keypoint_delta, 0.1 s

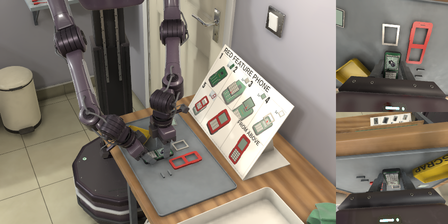R -62 1064 1119, 52 82 25, -44 0 90, 51. L -13 1056 1143, 0 100 0, 45 0 -89, 48. Camera 1083, 0 61 79, 100 0 0

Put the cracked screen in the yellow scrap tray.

R500502501498500503502499495 L500502500499500500499500500
